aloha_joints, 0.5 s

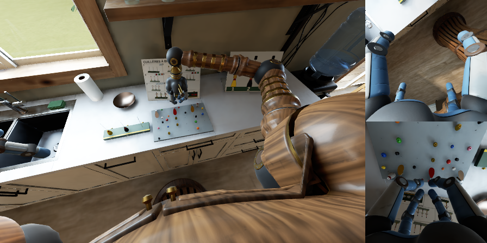R joints 44 80 -89 109 81 -94 21, 641 -156 154, 0 0 -100, 71 70 0, 23, tips 0 -22 179, 21 0 179, 0 21 179, -21 0 179. L joints 100 101 -38 144 -39 107 -24, 265 360 484, 0 0 -100, 15 -99 0, 195, tips 0 110 179, 110 0 179, 0 -110 179, -110 0 179. Torso joints 428. Base. Camera 102 -20 749, 52 -17 -84, -30 -95 0
[1.740, 1.769, -0.667, 2.510, -0.689, 1.869, -0.416, 1.00, 0.000, 0.110, 0.179, 0.110, 0.000, 0.179, 0.000, -0.110, 0.179, -0.110, 0.000, 0.179, 0.762, 1.395, -1.562, 1.908, 1.405, -1.633, 0.364, 0.12, 0.000, -0.022, 0.179, 0.021, 0.000, 0.179, 0.000, 0.021, 0.179, -0.021, 0.000, 0.179, 0.428, 0.000, 0.000, 0.000]

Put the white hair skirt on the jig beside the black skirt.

[1.739, 1.770, -0.669, 2.510, -0.691, 1.869, -0.415, 1.00, 0.000, 0.110, 0.179, 0.110, 0.000, 0.179, 0.000, -0.110, 0.179, -0.110, 0.000, 0.179, 0.946, 1.399, -1.595, 1.871, 1.398, -1.601, 0.134, 0.12, 0.000, -0.022, 0.179, 0.022, 0.000, 0.179, 0.000, 0.021, 0.179, -0.021, 0.000, 0.179, 0.428, 0.000, 0.000, 0.000]
